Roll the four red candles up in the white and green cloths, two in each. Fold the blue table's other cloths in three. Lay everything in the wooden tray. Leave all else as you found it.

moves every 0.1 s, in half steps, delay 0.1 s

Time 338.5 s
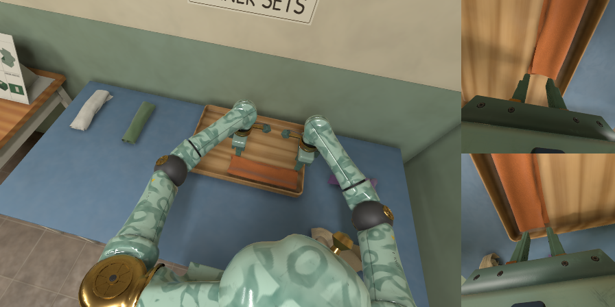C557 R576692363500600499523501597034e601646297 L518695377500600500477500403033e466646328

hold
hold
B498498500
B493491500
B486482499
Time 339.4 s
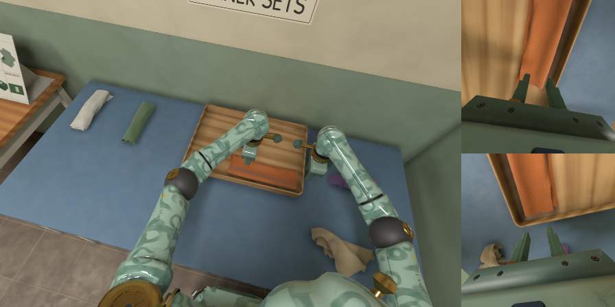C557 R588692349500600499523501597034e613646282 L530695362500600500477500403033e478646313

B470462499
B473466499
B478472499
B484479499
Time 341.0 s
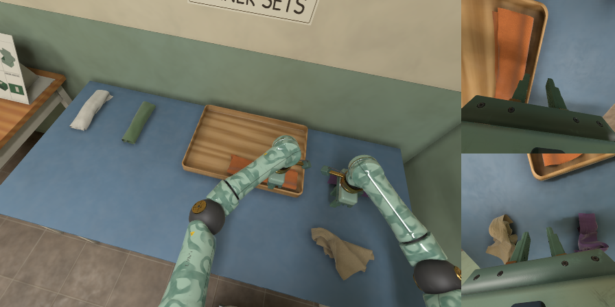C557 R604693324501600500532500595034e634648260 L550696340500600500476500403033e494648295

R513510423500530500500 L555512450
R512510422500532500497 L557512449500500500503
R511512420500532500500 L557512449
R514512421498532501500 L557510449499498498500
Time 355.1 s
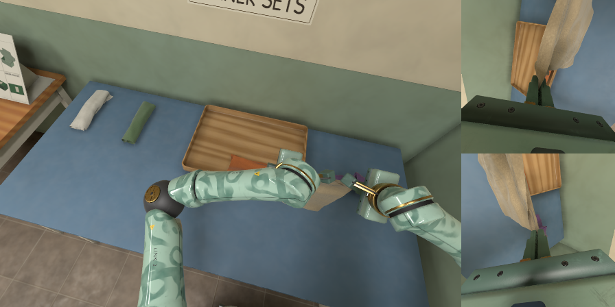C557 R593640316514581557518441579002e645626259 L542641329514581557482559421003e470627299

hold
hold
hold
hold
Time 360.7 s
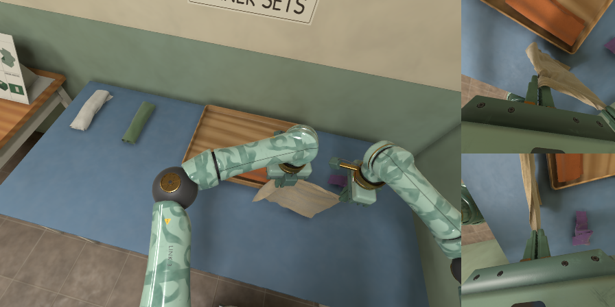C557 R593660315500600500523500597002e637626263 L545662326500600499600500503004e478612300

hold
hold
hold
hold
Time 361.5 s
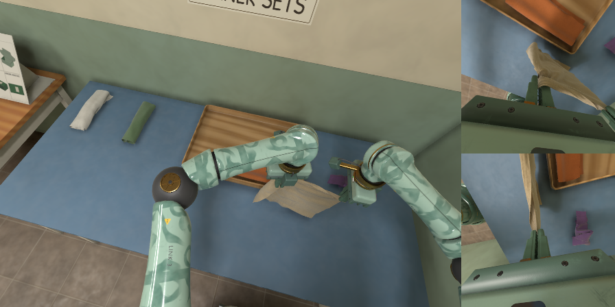C557 R593660315500600500523500597002e637626263 L545662326500600499600500503004e478612300

hold
hold
hold
hold
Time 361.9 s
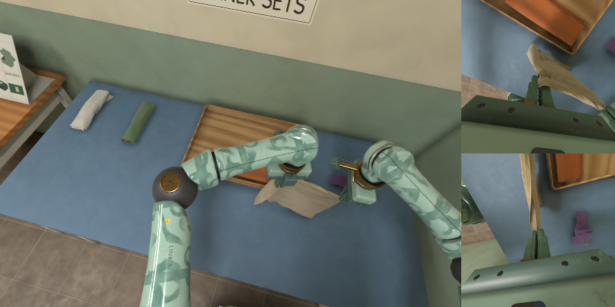C557 R593660315500600500523500597002e637626263 L545662326500600499600500503004e478612300

hold
hold
hold
hold
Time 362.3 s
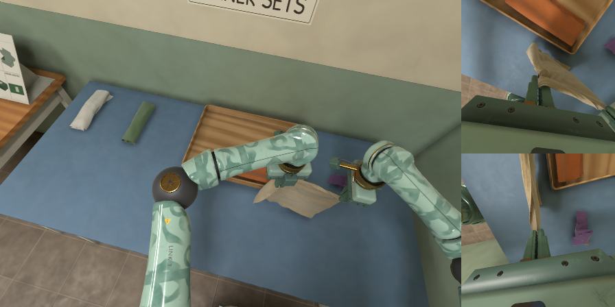C557 R593660315500600500523500597002e637626263 L545662326500600499600500503004e478612300

hold
hold
hold
hold
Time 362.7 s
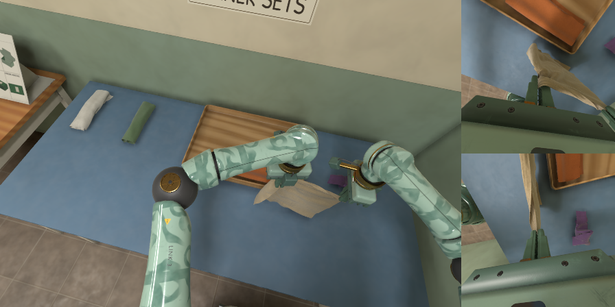C557 R593660315500600500523500597002e637626263 L545662326500600499600500503004e478612300

hold
R500500497 L499500498502506499500
L499500498503514500500
R502502496 L499500498501522502500
R501502494 L500500497500530500500
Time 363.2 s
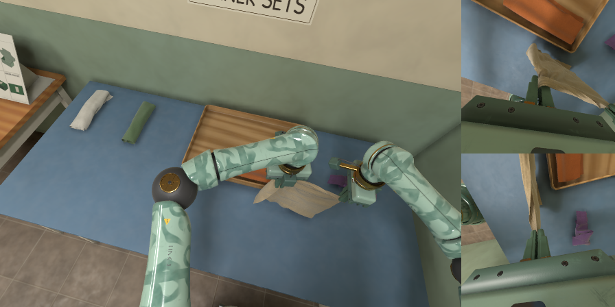C557 R593660315500600500523500597002e638626263 L545662326500600500600500493004e478613300

L502502496500532500500
R499500496 L501502494503532500500
R499502496 L501500494503532500500
R499502496 L501500494500532500500
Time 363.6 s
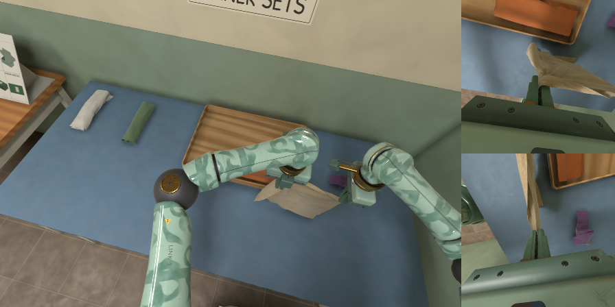C557 R593661314500600500523500597002e638627263 L546663325500600501595500470003e478615300

R499500496e499512498 L502502496500532500500
R499500496e500512497 L502502496500532500500
R499500496e502502499 L500500497501526502500
R499500496 L500500497501518502500
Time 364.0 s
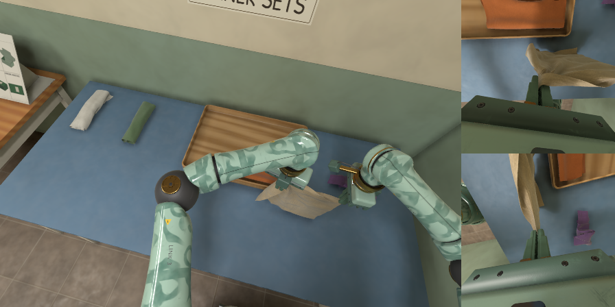C557 R593661314501600500523500597002e638628263 L546663324500600500586500449003e478617300

hold
hold
L499498498500500500500
hold
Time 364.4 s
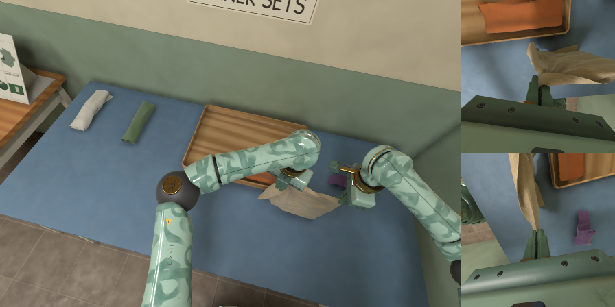C557 R593661314501600500523500597002e638628263 L546663324500600501584501446003e478618300

hold
hold
hold
hold
hold
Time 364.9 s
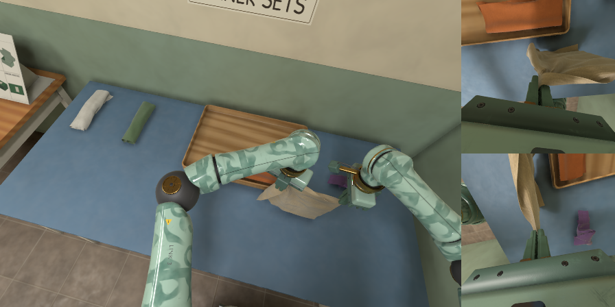C557 R593661314501600500523500597002e638628263 L546663324500600500584501446003e478617300

hold
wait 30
R501506492 L503506490
R504512482 L504512482
R507520472 L507520472500502500500
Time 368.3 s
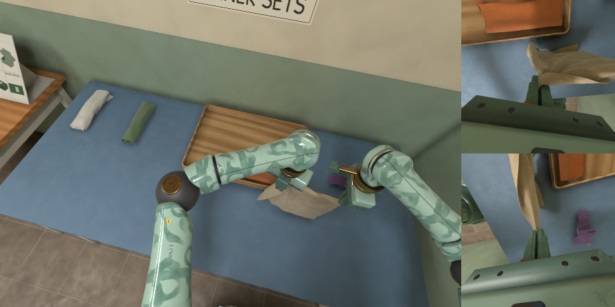C557 R593662312501600500523500597002e640629262 L546664323500600501584501446003e478618300

R508526467501500502500 L510526466
R508528464 L507530462
R508528464 L507530462499500498500
R507530465 L506530464
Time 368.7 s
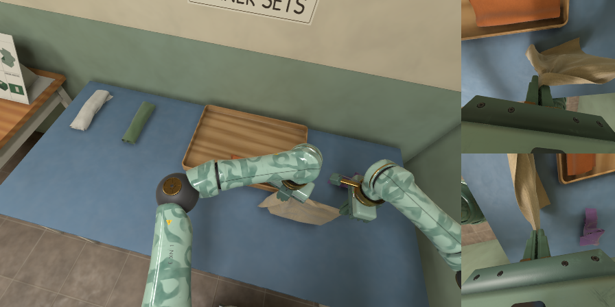C557 R595668306500600501523499597002e645634258 L548670316500600501584501445003e477622300

R507530465 L507530465e500526500
R506530464 L507532465
R506530464 L506532464
R506530464 L506532464
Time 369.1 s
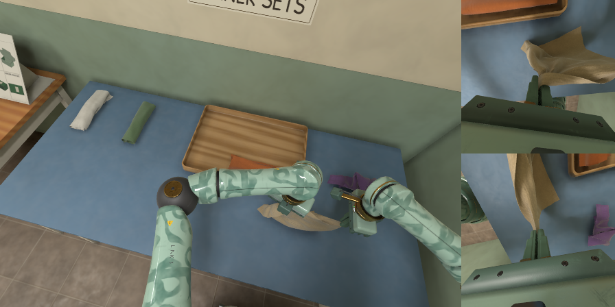C557 R596674299500600501523499597002e649638254 L549676309500600500584500445003e477626300

R506530464 L506530464
R507532465e514530475 L504532465
R505532466 L504532465
R502532466 L504532465
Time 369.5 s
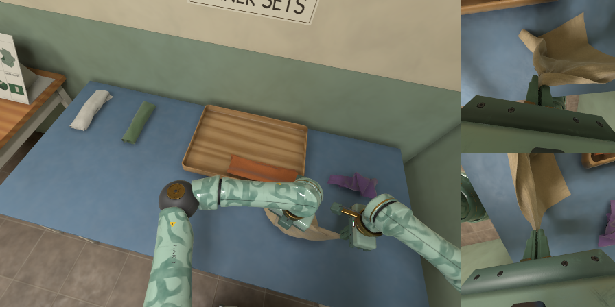C557 R597681290500600500523500597002e653644248 L550684301500600500584500445003e478631300

R502530466 L502532466
R501524472 L503526473
R502516479 L503518480
R502508489 L500510490
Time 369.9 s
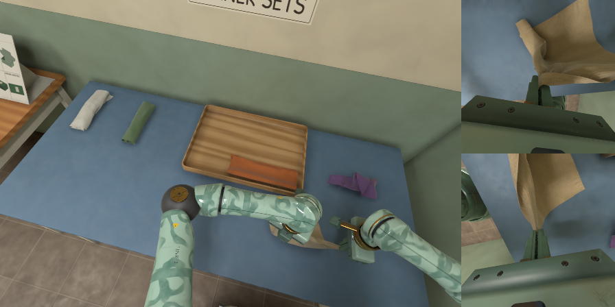C557 R598687284500600500522500597002e655648244 L551690295501600500584500445003e479634299

L499502496
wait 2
R499500498
L499500498
R498506494 L498504494
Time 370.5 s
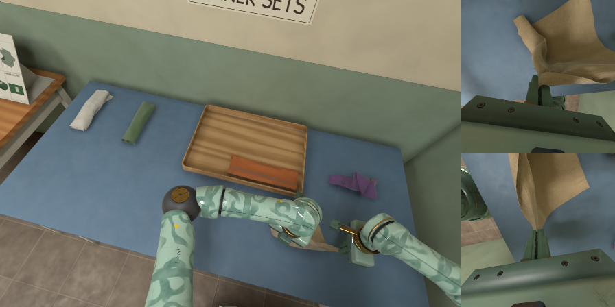C557 R598688283500600500523500597002e655648243 L551691294501600500584500445003e478634299

R496512488 L495510489
R492520479 L493518483
R488524474 L489522478
R487526472 L489524475498500501500e494522495
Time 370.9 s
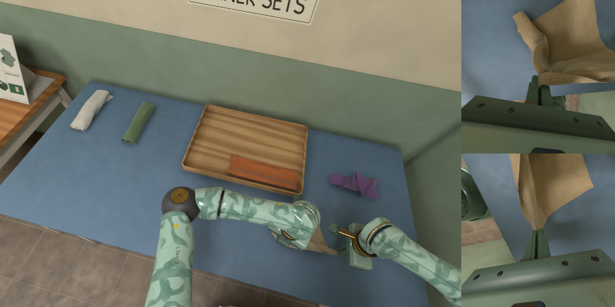C557 R596691280500600500523500597002e655651242 L550694291501600500584500445003e477637299

R489528471 L489524475e494524495
R489526471 L489524475
R489526471 L489524478
R489526471e495526484 L488524477
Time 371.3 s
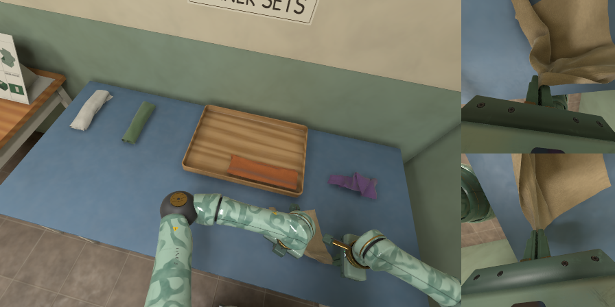C557 R594697274500600500523500597002e655655239 L548699286500600500584500445003e476641298

R489526471 L489524475501500502500
R486526468 L488524474
R485526466 L488524474
R484524465 L487522472
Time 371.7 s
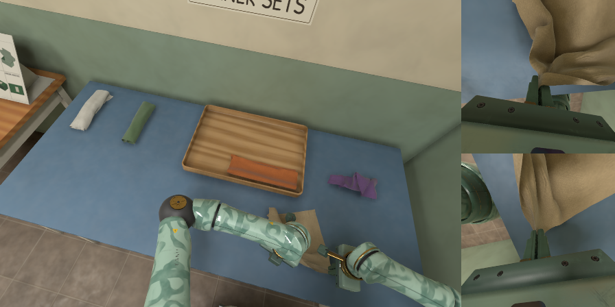C557 R591703268500600500522500597002e654661236 L545705281499600500584501445003e475645296

R486522463 L485522473
R488524469 L489522478
R493526480 L494524485
R497532492 L496526495
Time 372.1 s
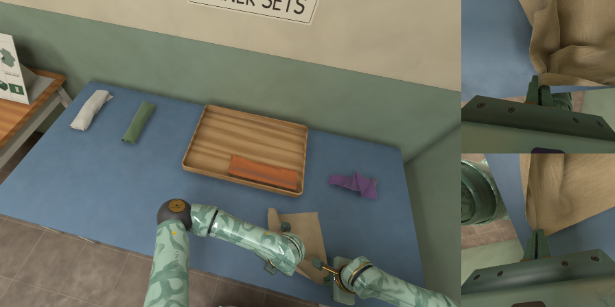C557 R588709261500600500522500597002e653665233 L543710276499600500584501445003e473648295

R501532504 L499526506
R502528509e492522486 L502522509
R503522510e492518489 L503516510
L502508506
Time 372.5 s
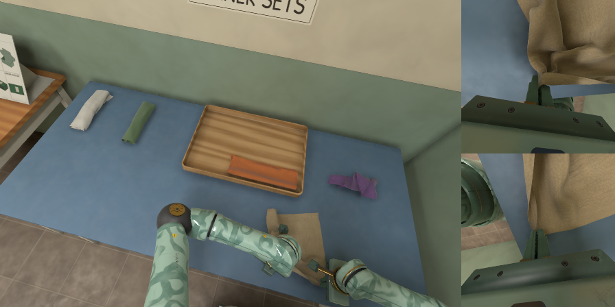C557 R588715262500600500522500597002e652669230 L542715277499600500584501445003e473652294

R501502502
hold
hold
R499500496 L499500496
R497500492 L498500491
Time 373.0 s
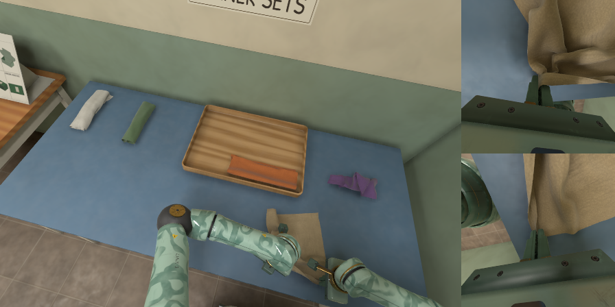C557 R589716263500600500522500597002e652669229 L543716277499600500584501445003e473652293

R496500488 L498500487
R495498486 L495500484
R497500485 L494502482
R495500484 L496502481
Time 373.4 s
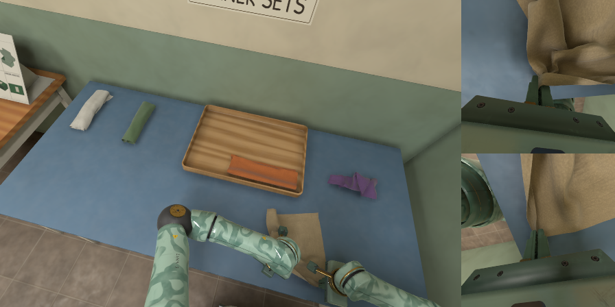C557 R588716261500600500522500597002e652669229 L542716275499600500584501445003e473652293

R495500484 L496500481499500498500
R495500484 L496500481
R495500486 L497502485
R496500491 L497502490
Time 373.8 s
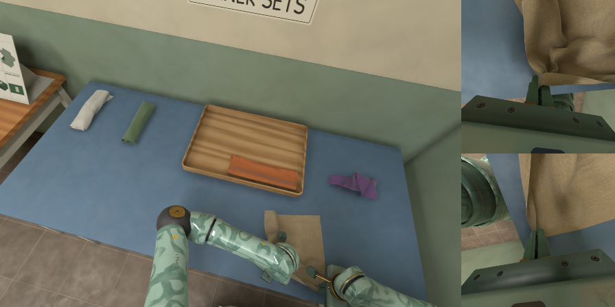C557 R587716257500600500522500597002e652670228 L541716271500600500584500445003e472653293

hold
hold
hold
R500498500502500499508 L499498498500500500509
Le500506497
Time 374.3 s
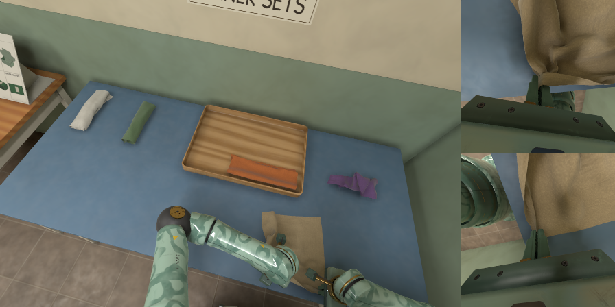C557 R587716256500600500523500597002e652670228 L541716270500600500584500445003e472653293

hold
L500500500
hold
hold
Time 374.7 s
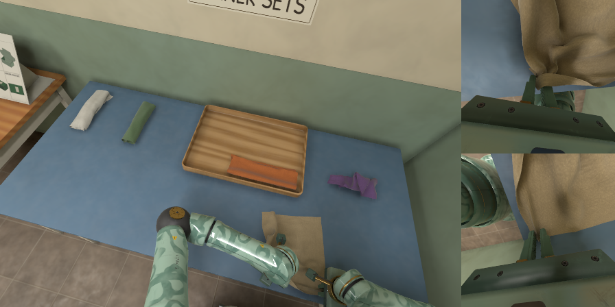C557 R587716256500600501522499597010e652670228 L541716270500600500584500445012e472654293

R500500497500500500510 L500500500500500500512
hold
hold
L500498497
R500500500500500500510 L500498497500500500512
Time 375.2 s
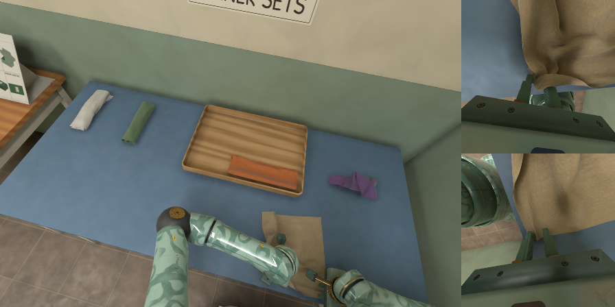C557 R587716256500600501522499597020e652670228 L541716270500600499584500445024e472654293

hold
hold
hold
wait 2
R500486500 L497488500502496499500
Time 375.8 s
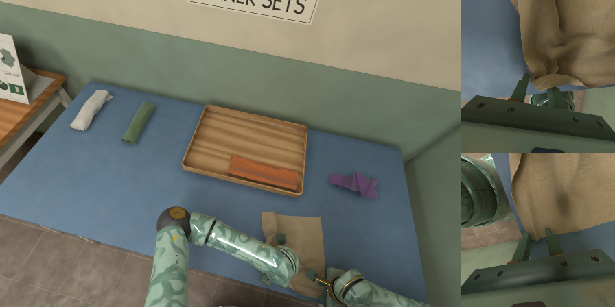C557 R587716256500600501522499597030e652670228 L541716270500600499584500445036e472654293

R500474500500498500503 L497474500503492500497
R498462501500496500500 L497462502501490502500
R500454503498494501500 L498456504500488500500
R503456508498488501500 L499458506500486500500
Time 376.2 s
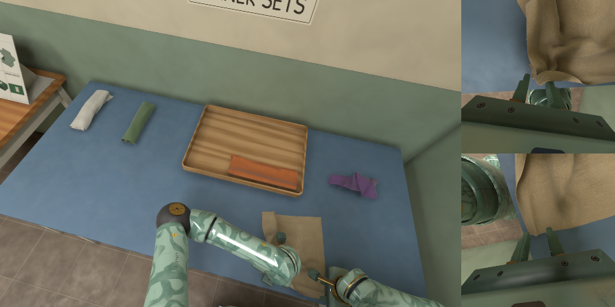C557 R587709257500600500520500598033e653665232 L540709270500600501587500451033e472648295

R507460512499482498500e505478516 L502464506500486500500
R515464517499478498500e505480511 L504470509500486500500
R522468526500476500500e512478506 L505474514500486500500
R529472533500474500500 L507478517500486500500
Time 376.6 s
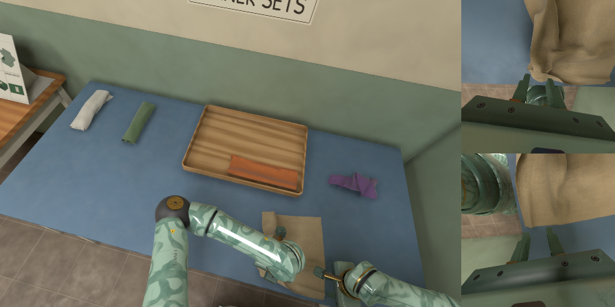C557 R590701260500600500504500600033e655660235 L541702273500600501592500461033e473642297

R536476538500474500500 L509482518500486500500
R532482534500480500500 L509488516500488500500
R525490524500486500500 L507494512500492500500
R512494513
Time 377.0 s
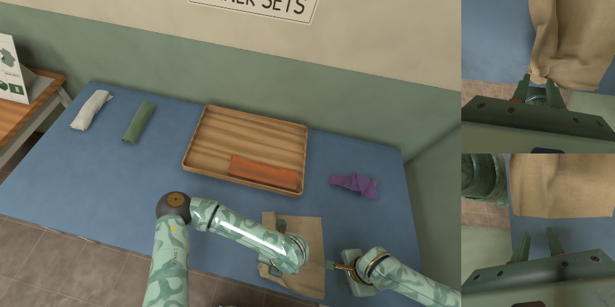C557 R596697267500600500489500599033e658657234 L543700276500600501595500469033e474640298

R504498505 L501498502
hold
hold
R503500510500492500500 L500500497
R504500522500484500500 L502500496500498500500
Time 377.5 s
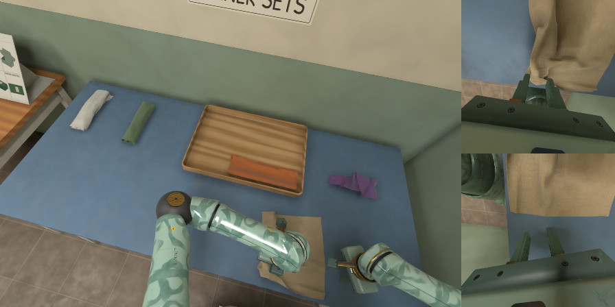C557 R597697268500600500488500599033e658657234 L543700276500600501595500469033e474640298

R504500536500476500500 L505500494
R504500546500468500500e479512515 L507500492500498500500
R502500550500466500500e474516519 L507500490500498500500
R498502548502466499500 L511502487500498500500
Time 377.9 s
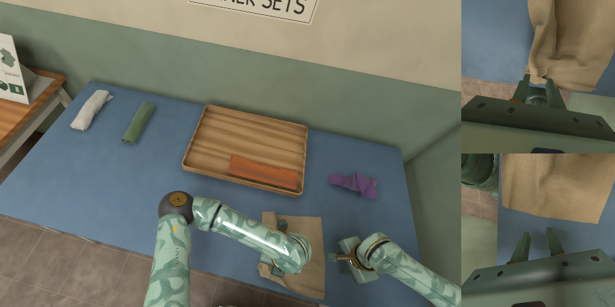C557 R598697277500600499468501595033e654659237 L544700275500600501596500471033e476640298

R494502546502464499500 L513502488498498501500
R493502545500464500500 L515502489
R492502543500466500500 L516502488500498500500
R490502540502466499500 L517502485500496500500e519510499
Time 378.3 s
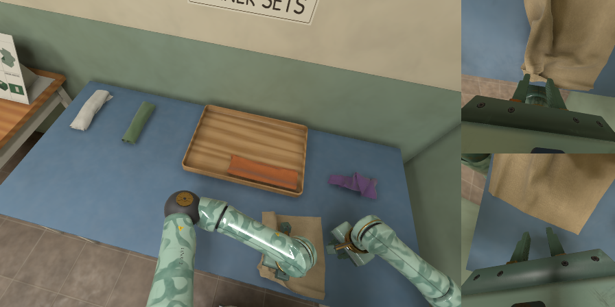C557 R597698287500600499444501583033e648661242 L547700273499600500596501472033e481640298

R486504538502464499500 L518504487499496498500
R484506536500464500500 L519506486499496498500
R480508534501466502500 L522508486500494500500
R478510534501466502500 L524510485500494500500
